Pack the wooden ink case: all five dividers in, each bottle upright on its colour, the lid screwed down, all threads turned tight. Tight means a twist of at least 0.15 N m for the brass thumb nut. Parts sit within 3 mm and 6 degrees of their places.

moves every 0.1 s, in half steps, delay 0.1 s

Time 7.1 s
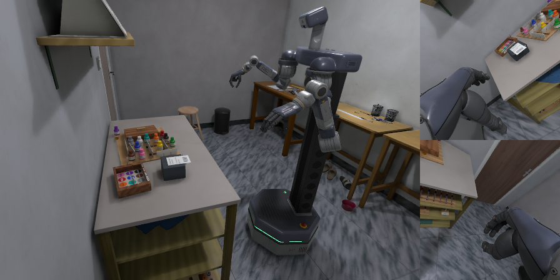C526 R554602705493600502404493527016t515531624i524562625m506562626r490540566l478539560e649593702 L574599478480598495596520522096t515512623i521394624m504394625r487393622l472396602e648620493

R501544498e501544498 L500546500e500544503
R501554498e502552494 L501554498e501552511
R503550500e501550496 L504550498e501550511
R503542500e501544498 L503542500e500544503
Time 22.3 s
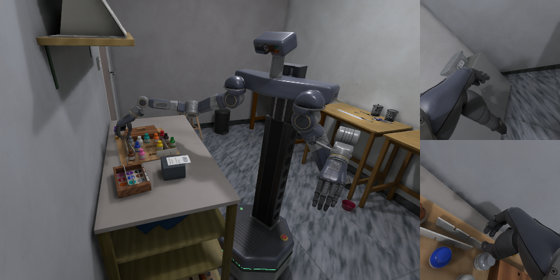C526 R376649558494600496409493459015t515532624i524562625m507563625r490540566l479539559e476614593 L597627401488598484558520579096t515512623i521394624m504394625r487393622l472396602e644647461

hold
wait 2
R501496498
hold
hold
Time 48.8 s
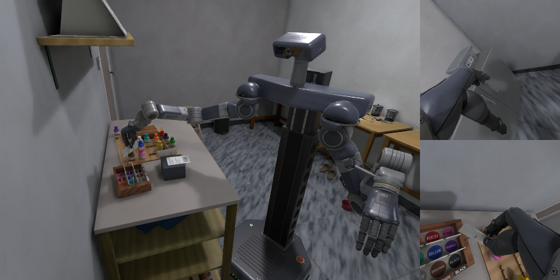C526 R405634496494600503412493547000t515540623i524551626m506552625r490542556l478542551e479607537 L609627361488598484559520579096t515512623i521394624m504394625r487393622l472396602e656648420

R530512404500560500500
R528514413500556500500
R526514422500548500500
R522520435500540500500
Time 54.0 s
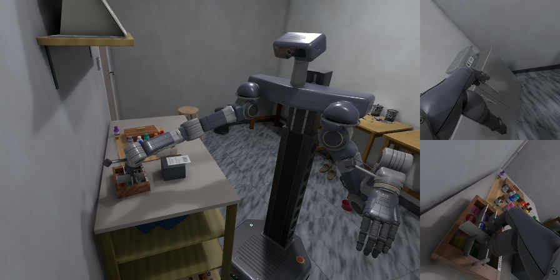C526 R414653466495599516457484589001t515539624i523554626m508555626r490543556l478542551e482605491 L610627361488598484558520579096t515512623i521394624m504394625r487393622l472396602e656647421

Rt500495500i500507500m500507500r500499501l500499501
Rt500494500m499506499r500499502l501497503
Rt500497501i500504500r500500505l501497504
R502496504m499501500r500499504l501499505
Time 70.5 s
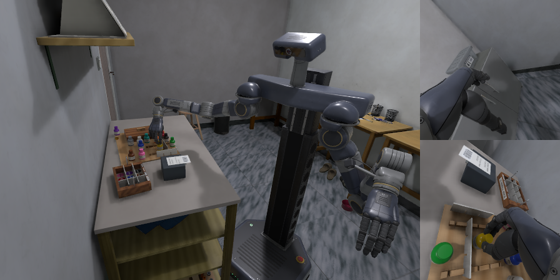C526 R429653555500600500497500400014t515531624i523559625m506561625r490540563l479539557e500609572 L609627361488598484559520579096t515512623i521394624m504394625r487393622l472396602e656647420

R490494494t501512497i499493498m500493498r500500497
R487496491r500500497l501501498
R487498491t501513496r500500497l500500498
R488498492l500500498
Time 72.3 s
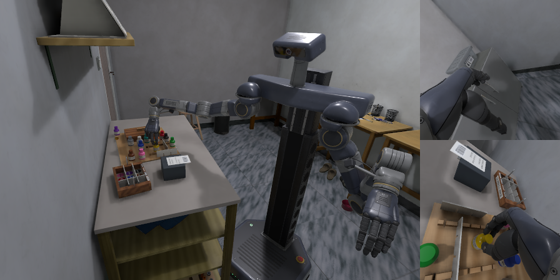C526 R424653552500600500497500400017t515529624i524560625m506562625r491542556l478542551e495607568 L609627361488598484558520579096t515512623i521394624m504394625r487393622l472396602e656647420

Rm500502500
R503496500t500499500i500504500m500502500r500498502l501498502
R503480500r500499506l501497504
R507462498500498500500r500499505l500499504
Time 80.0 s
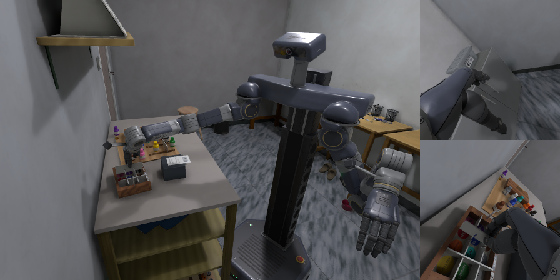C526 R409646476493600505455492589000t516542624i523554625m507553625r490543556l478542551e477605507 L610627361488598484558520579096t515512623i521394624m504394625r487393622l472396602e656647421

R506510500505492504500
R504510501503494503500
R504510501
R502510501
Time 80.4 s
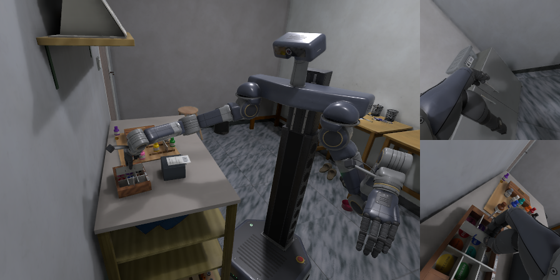C526 R410648476491599507452490587000t516542624i523554625m507553625r490543556l478542551e478607509 L610627361488598484558520579096t515512623i521394624m504394625r487393622l472396602e656647421

R502510501
R502510501
R502510501m497479487
R502512501
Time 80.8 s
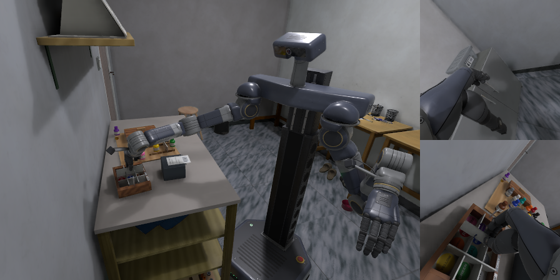C526 R410651476491599507452489587000t515542624i523554625m507553625r490543556l478542551e478608508 L610627361488598484558520579096t515512623i521394624m504394625r487393622l472396602e656647421

R502514501
R502516501
R500518503
R499498502500500500500
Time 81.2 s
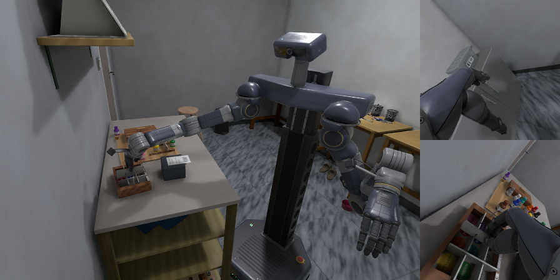C526 R410652476491599507452489587000t515542624i523554625m507553625r490543556l478542551e478609508 L610627361488598484558520579096t515512623i521394624m504394625r487393622l472396602e656647421

hold
hold
hold
hold
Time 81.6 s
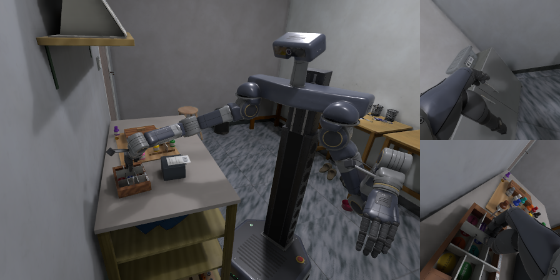C526 R410651476491599507452489587000t515542624i523554625m507553625r490543556l478542551e478609508 L609627361488598484558520579096t515512623i521394624m504394625r487393622l472396602e656647421

hold
hold
R503498503
R503496503501500498500
R503498503
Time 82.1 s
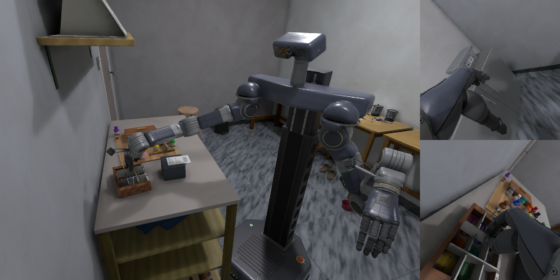C526 R410651476491599508452489587000t515542624i523554625m507553625r490543556l478542551e478609508 L610627361488598484558520579096t515512623i521394624m504394625r487393622l472396602e656647421

R504504501
R503510503
R503510503
R503512503
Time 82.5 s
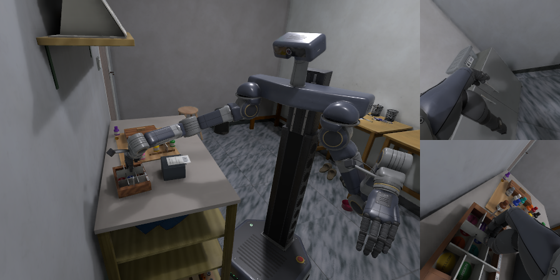C526 R410652476491599508452489587000t516542624i523554625m507553625r490543556l478542551e478609508 L610627361488598484558520579096t515512623i521394624m504394625r487393622l472396602e656647421

R502518501
R502520501
R500522503t505538477
R500520503
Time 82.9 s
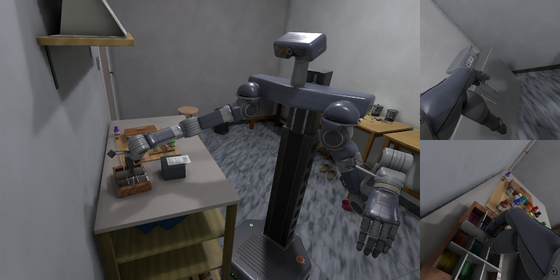C526 R410654476491599508452489587000t515542624i523554625m507553625r490543556l478542551e479610508 L610627361488598484558520579096t515512623i521394624m504394625r487393622l472396602e656647421

R500522503
R500522503
R502522504
R500518503
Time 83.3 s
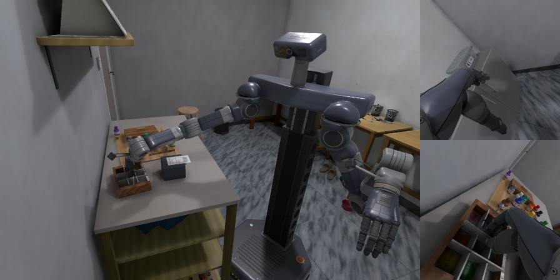C526 R410657476491599508452488587000t515542624i523554625m507553625r490543556l478542551e479611507 L610627360488598484558520579096t515512623i521394624m504394625r487393622l472396602e656647421

R502514501
hold
hold
R500504503t502523490i498489496m498488494
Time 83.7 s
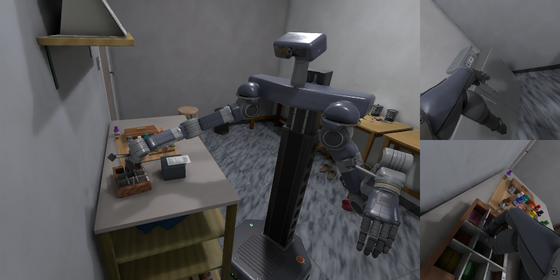C526 R410657476491599508452488587000t515542624i523554625m507553625r490543556l478542551e479611507 L610627361488598484558520579096t515512623i521394624m504394625r487393622l472396602e656647421

R500498503t500502500i500499500m500499500
R500496503t500499500i500501500m501501500
R503496503t500498499i500503499m501503499
Rt500498499i500504499m501503499
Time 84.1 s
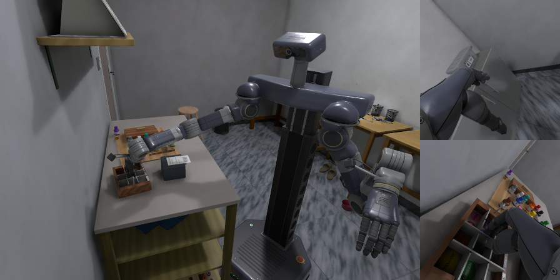C526 R410657476491599508452489587001t515539624i524556625m507555625r490543556l478542551e479611507 L609627361488598484559520579096t515512623i521394624m504394625r487393622l472396602e656647420

Rt500494500i500506500m500506500r500499502l500499501
Rt500496500i500503500m500502500r500498504l500499504
R499498502497504500500t500494500i500504500m500505500r501497505l501497504
R497498503491510498500t500498500i500501500m500501500r500499506l501499505
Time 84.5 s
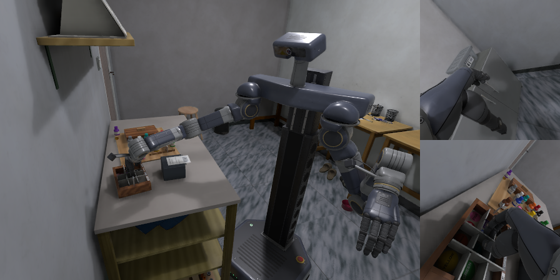C526 R410657476491599507453489588011t515534624i524561625m507560625r490541560l478540554e479611507 L610627361488598484558520579096t515512623i521394624m504394625r487393622l472396602e656647421

R497496503493508496500t500504500i500497500m500496500r500499507l501499506
R500498503t500504500i500497500m500496500r500500505
Rt500504500i500496500m500495500
Rt500503500i500497500m500495500
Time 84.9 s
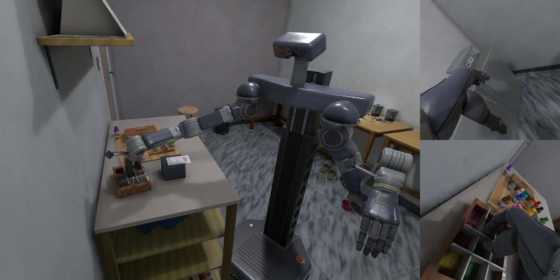C526 R409657476493600504456493590005t515537624i524558625m507557625r490540566l479539560e479610506 L610627361488598484558520579096t515512623i521394624m504394625r487393622l472396602e656647421

R502498501499502502500t500503500i500497500
Rt500503500i500496500m500495500
R502498501500500500500t500499500m499500500
Ri500496500
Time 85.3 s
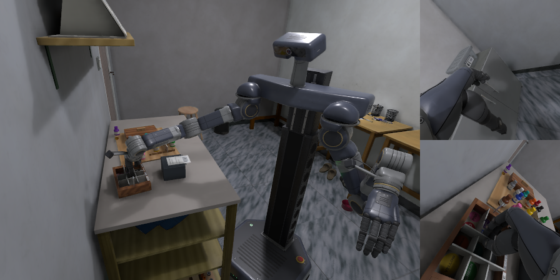C526 R409656476493600504457493590001t515538625i524554625m507553626r490540566l479539560e479610506 L610627361488598484558520579096t515512623i521394624m504394625r487393622l472396602e656647421

Rt500502499i500499500m500498499
Rt502519493i498493497m499489495r500500498l500500498
Rt504533484i496487493m499483491r500500497
Rt506540476i495482490m498480487r500500497l501500497
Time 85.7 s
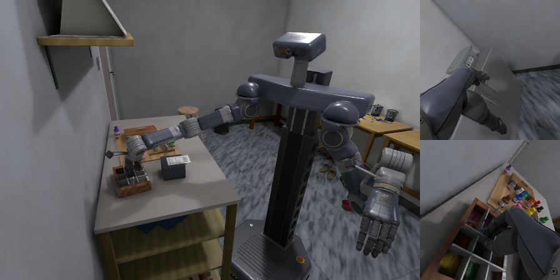C526 R409656476493600504456493590000t515540624i523552624m505552625r490540565l479539558e479610506 L610627361488598484558520579096t515512623i521394624m504394625r487393622l472396602e656647421

Rt506539477m499480487r500500497l501501497
Rt506538478r500500497
Ri495483491r500500497l500500498
R502500501r500500497l500500498
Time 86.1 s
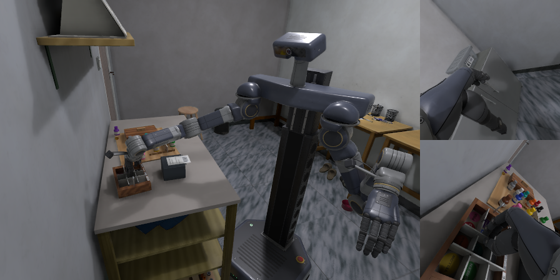C526 R409656476493600504457493590000t515541624i524552624m506552625r490540561l479540555e479610506 L610627361488598484558520579096t515512623i521394624m504394625r487393622l472396602e656647421

hold
Rr500501497l500501498
hold
R502498501500498500500
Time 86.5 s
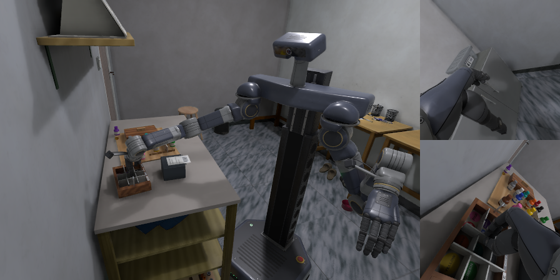C526 R409657476493600504456493590000t515541623i521553624m506552625r490541558l479540553e479610506 L610627361488598484558520579096t515512623i521394624m504394625r487393622l472396602e656647421

R500500500501494498500r499501499l500501498
R499502502504490498500
R499504502
R500508503t505537478i498481490m498480487r500501499
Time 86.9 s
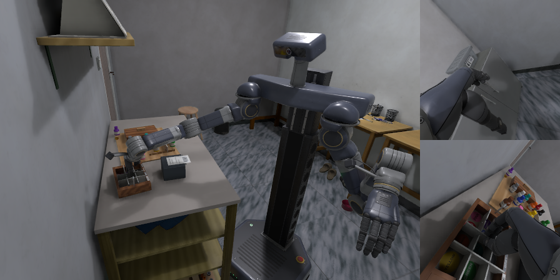C526 R409657476494600506452492587000t515541623i521553624m506552625r490542557l478541551e479610506 L610627361488598484558520579096t515512623i521394624m504394625r487393622l472396602e656647421

hold
hold
hold
R500500500t504534482i497484492m498482489
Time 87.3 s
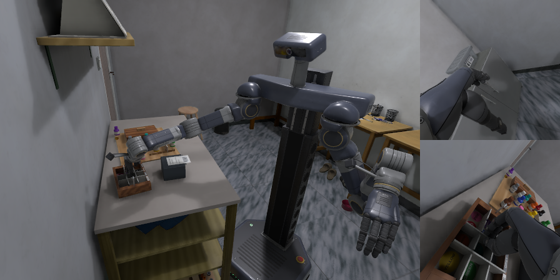C526 R409657476494600506452492587000t515541623i523553624m506552625r490542556l478541551e479610506 L610627361488598484558520579096t515512623i521394624m504394625r487393622l472396602e656647421

R500498500t501517494i499492497m499491496
Rt500499500i499500500m499500500
Rt500499500i499502500m500502500
R502498501t500498499i500503499m500503499
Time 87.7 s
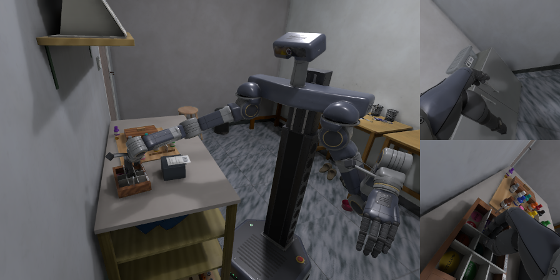C526 R409657476494600506452492587000t515538624i523554625m506553626r490542556l478541551e479610506 L610627361488598484558520579096t515512623i521394624m504394625r487393622l472396602e656647421

Rt500497499i500504499m501503499
Rt500495500i500505500m500506500r500498502l500499502
R502486504i500504501r500498506l501498505
R502466504l500499504
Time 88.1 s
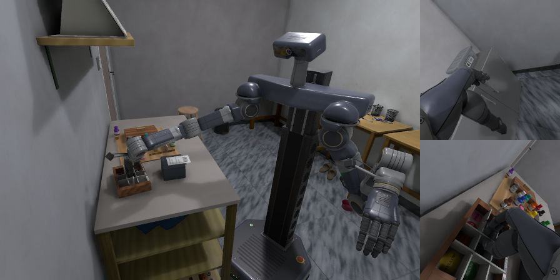C526 R409656476494600506452492587010t515534624i523559624m506559625r490541559l478540553e479610507 L610627361488598484558520579096t515512623i521394624m504394625r487393622l472396602e656647421

R506452518500492500500
R513450537500480500500t500498501i501502501m500502500r500500502l500500502e494500571
R522460564498470499500m500502500r500500502e500512606
R527472582498460499500r500500502e515524627
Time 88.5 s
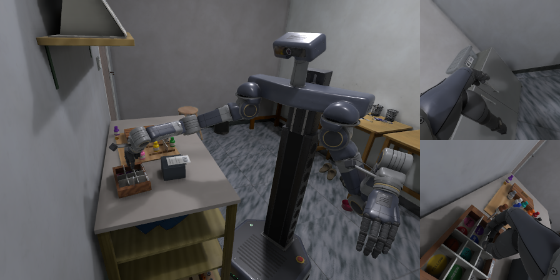C526 R411646483493600505441492580014t515532625i524561626m506561625r490540563l478540556e478610521 L610627360488598484558520579096t515512623i521394624m504394625r487393622l472396602e656647421

R531476596500452500500i500501500r500500502l500500502e533530639
R536474605500446500500r500500502e551526645
R539478611500444500500r500500502e573524642
R539488613500442500500l501500501e592526632
